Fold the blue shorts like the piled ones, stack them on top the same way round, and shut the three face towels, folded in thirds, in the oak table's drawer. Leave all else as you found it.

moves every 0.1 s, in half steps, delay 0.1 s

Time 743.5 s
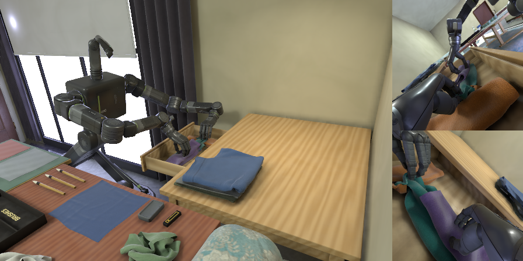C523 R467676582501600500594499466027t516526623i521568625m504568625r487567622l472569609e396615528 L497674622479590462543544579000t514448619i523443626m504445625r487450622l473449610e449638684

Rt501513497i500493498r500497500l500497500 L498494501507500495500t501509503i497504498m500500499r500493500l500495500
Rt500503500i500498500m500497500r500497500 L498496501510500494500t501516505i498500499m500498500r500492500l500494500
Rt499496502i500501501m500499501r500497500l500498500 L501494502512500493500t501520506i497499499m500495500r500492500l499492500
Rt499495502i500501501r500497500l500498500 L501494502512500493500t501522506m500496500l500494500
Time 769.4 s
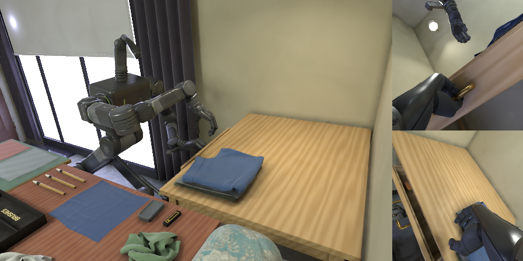C523 R500626538483599501599517496038t515520624i521573625m504573625r487574622l472576609e427587485 L498679581575549455458587525000t514458622i522452623m504454623r488456620l473449608e438660684

B507500500
B508500500
B509500500
B510500499
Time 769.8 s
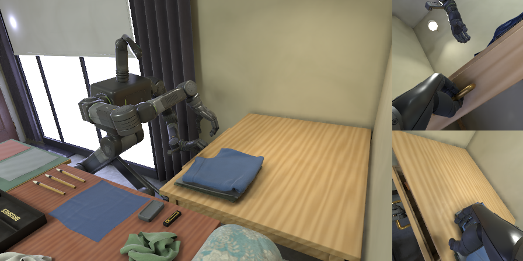C523 R502626537483599501599517496038t515520624i521573625m504573625r487574622l472576609e429587483 L501679579575549455458587525000t514458622i522452623m504454623r488456620l473449608e441660682

B510500499
B510500500
B509500500
B507500500
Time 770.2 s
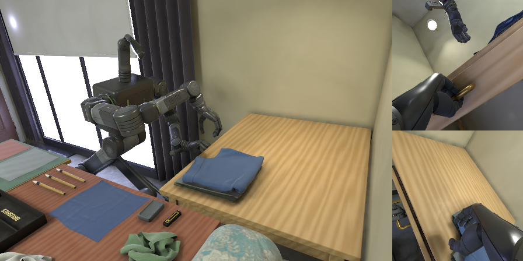C523 R505626535483599501599517496038t515520624i521573625m504573625r487574622l472576609e432587481 L504679577575549455458587525000t514458622i522452623m504454623r488456620l473449608e444660681

B505500500
B503500500
hold
hold
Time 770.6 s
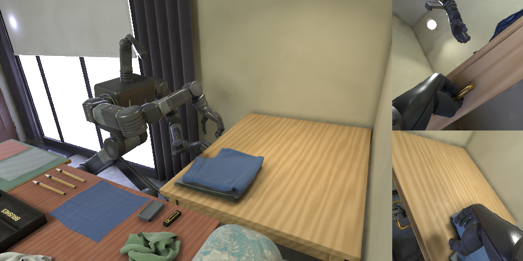C523 R507626534483599501599517496038t515520624i521573625m504573625r487574622l472576609e434587480 L506679576575549455458587525000t514458622i521452623m504454623r488456620l473449608e446660680

hold
L503498497
L506498493
L512496491
L515496490
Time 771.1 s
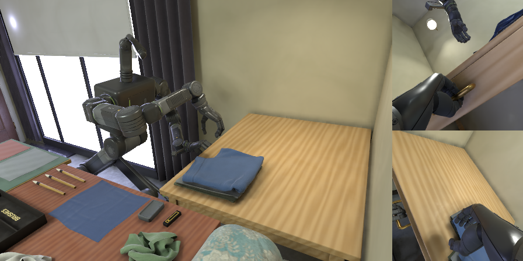C523 R507626534483599501599517496038t515520624i521573625m504573625r487574622l472576609e434586480 L506680576575548455459588525000t514458622i522452623m504454623r488456620l473449608e446660679

L517496489
L515496490
L512496491
hold
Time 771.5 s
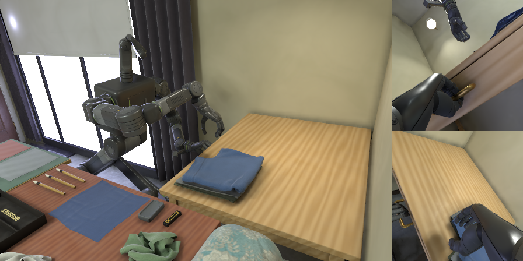C523 R507626534483599501599517496038t515520624i521573625m504573625r487574622l472576609e434587480 L509680574575549455458587525000t514458622i522452623m504454623r488456620l473449608e447661678

hold
hold
L506496493
L510496492
L510496492
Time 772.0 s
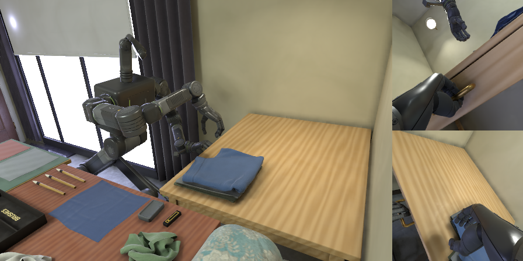C523 R507626534483599501599517496038t515520624i521573625m504573625r487574622l472576609e434587480 L509680574575549455458587525000t514458622i522452623m504454623r488456620l473449608e447661678

hold
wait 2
L506496493
L510496492
hold
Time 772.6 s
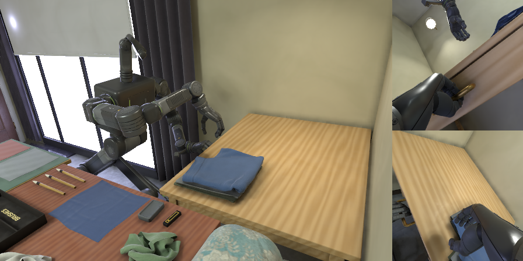C523 R507626534483599501599517496038t515520624i521573625m504573625r487574622l472576609e434587480 L510680574575549455458587525000t514458622i522452623m504454623r488456620l473449608e448661677

hold
hold
L507496495
L510496492
hold
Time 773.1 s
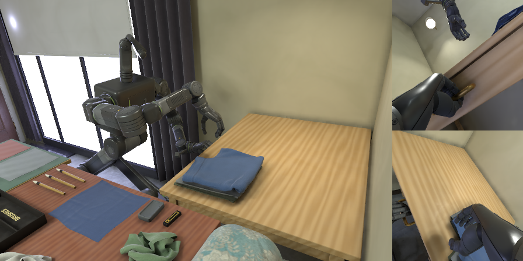C523 R507626534483599501599517496038t515520624i521573625m504573625r487574622l472576609e434587480 L511680573575549455458587525000t514458622i522452623m504454623r488456620l473449608e448662676

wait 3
L508496493
L512496491
hold
hold
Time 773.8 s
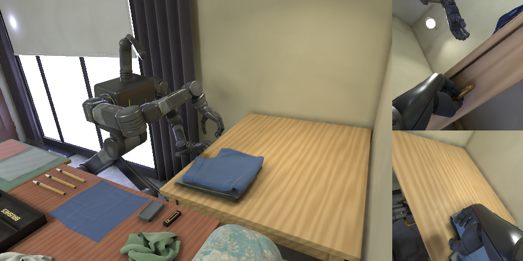C523 R507626534483599501599517496038t515520624i521573625m504573625r487574622l472576609e434587480 L511679573575548455458587525000t514458623i521452622m504454623r488456620l473449608e448662676

hold
L501496497t505470484i498511495m500504498r500501499
L493496503500498500500t506466481i498513493m501505497
L491494504t505476488i498508496m500501499r500497500l500497501
L489492504t502492498i499500500m500495501r499491502l499495501
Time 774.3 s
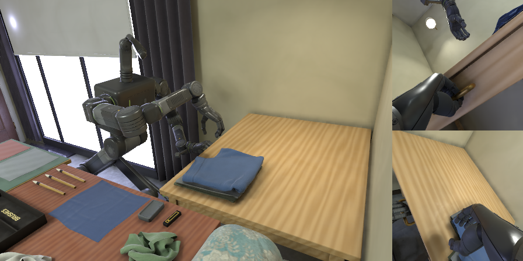C523 R507626533483599501598517496038t515520624i521573625m504573625r487574622l472576609e434587480 L511680573575548456458588524000t514456622i521451623m505453623r488457619l473448609e448662676

L489490504t501510502i500488502m500485502r499484502l500489501
L487490505t501507502i500494502m500491502r500491501l500494500
L487492505t501512501i500490501m500490501r500489501l500493500
L491498504t500507500i500496500m499497500r500495500l500497500
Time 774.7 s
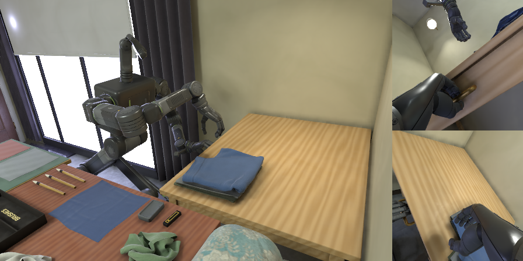C523 R507626534483599501599517496038t515520624i521573625m504573625r487574622l472576609e434586480 L509678574576548455459588524009t515465624i521442626m504441625r487442621l472439609e447661677

L493498503t500508500i500493500m500493500r500491500l500493500
L493498503t500501500i500498500m500497500r500497500l500497500
L493496503t500505500i500493500m500493500r500493500l500493500
L494496502t500508500i500490500m500490500r500491500l500490500
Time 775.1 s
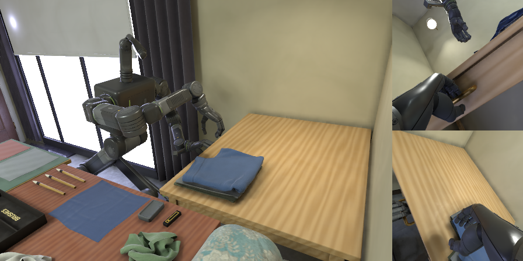C523 R507626533483599501599517496038t515520624i521573625m504573625r487574622l472576609e434587480 L508678575575548456458587524021t515471624i521436625m504435625r487435622l472433610e446661678

Li500491500
Lt500505500m500495500
hold
hold
hold
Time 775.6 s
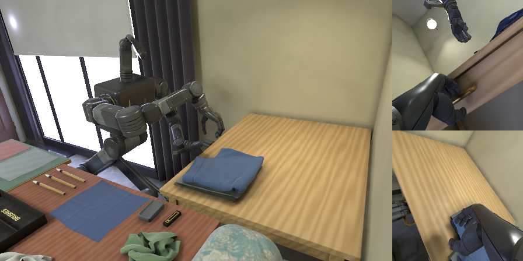C523 R507626533483599501599517496038t515520624i521573625m504573625r487574622l472576609e434587480 L508678575575548456458587525038t515479624i521427625m504426625r487427621l472424609e446661678

hold
L493494503t500501500r500499500
L487490505t500502500i500499500m500499500r500498500l500499500
L480486510
L477484513t500502500i500498500m500498500r500498500l500498500
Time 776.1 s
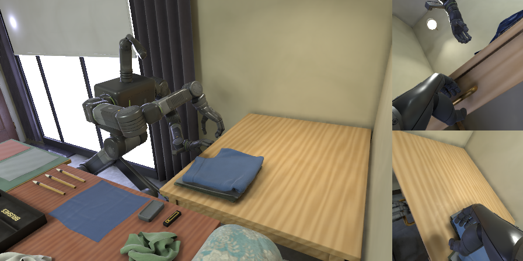C523 R507626533483599501599517496038t515520624i521573625m504573625r487574622l472576609e434587480 L507677575575548456458587525040t515481624i521426625m504426625r487425622l472424609e446661679

L473484515
L473482515t500502500i500498500m500498500r500498500l500498500
L473482513
L476482511t500502500i500498500m500498500l500498500
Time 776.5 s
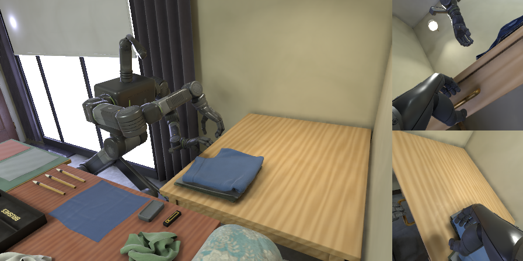C523 R507626534483599501599517496038t515520624i521573625m504573625r487574622l472576609e434587480 L502674578575549456458587525043t515482624i521424625m504424625r487423621l473422610e443659682

L478486511i500499500m500499500r500499500
L484488508
L490492506
hold
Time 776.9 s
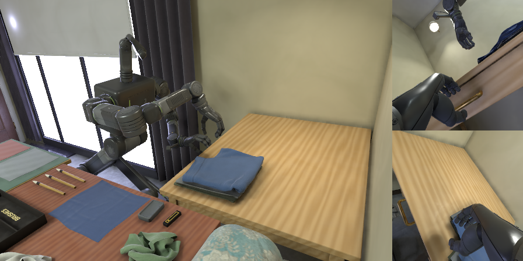C523 R507626534483599501599517496038t515520624i521573625m504573625r487574622l472576609e434587480 L499672580575548456458587525046t515484624i521423625m504423625r487422621l473420610e442657685

hold
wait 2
B499500500
B491500500
B476500501
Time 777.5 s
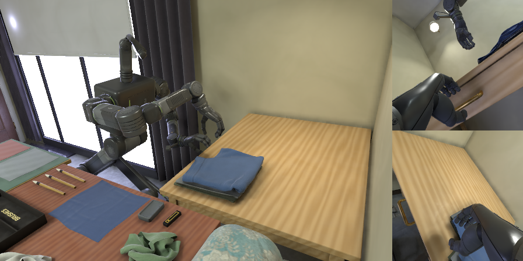C523 R507626534483599501599517496038t515520624i521573625m504573625r487574622l472576609e434587480 L498672580575548456458587525046t515484624i521423625m504423625r487422621l473420610e441657685

B460500501
B448500501
B444500501
B448500501
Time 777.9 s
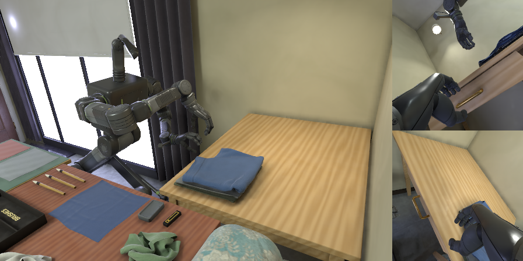C523 R492626543483599501599517496038t515520624i521573625m504573625r487574622l472576609e422586487 L483672590576548456458588524046t515484624i521423625m504423625r487422621l473420610e429656693

B459500501
B475500500
hold
hold
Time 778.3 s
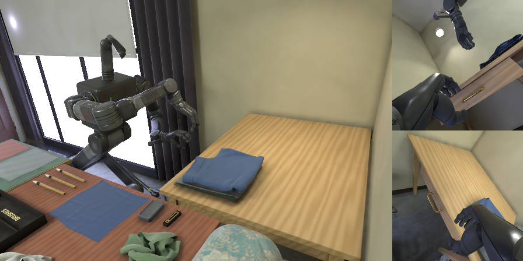C523 R479626551484599500599516497038t515520624i521573625m504573625r487574622l472576609e406587497 L470671598576548456459588524046t515484624i521423625m504423625r487422621l473420610e413657702

hold
hold
hold
hold
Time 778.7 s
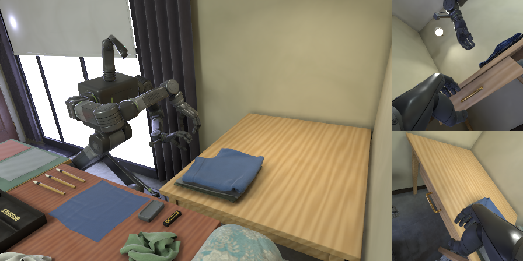C523 R480626550483599501599517497038t515520624i521573625m504573625r487574622l472576609e407586496 L471672597576548456458587524046t515484624i521423625m504423625r487422621l473420610e414657701

hold
hold
hold
hold
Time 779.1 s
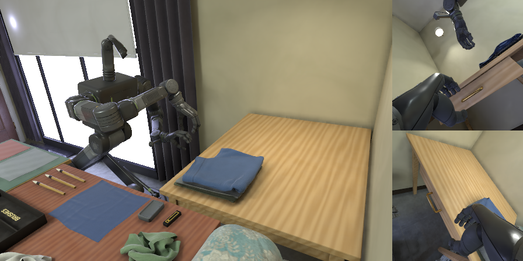C523 R480626550483599501599517497038t515520624i521573625m504573625r487574622l472576609e407587496 L471672597576548456458587524046t515484624i521423625m504423625r487422621l473420610e414657701

hold
hold
hold
hold
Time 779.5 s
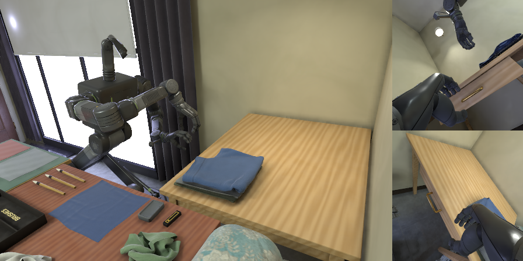C523 R480626550483599501599517497038t515520624i521573625m504573625r487574622l472576609e407587496 L471672597576548456458588524046t515484624i521423625m504423625r487422621l473420610e414657701

hold
hold
hold
hold
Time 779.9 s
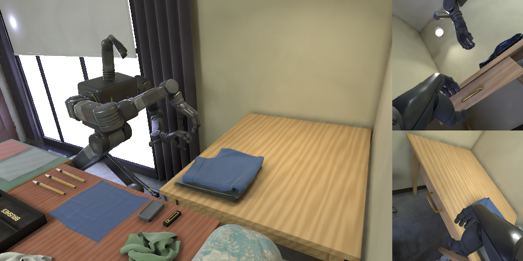C523 R480626550483599501599517497038t515520624i521573625m504573625r487574622l472576609e407587496 L471672597576548456458588524046t515484624i521423625m504423625r487422621l473420610e414657701

done
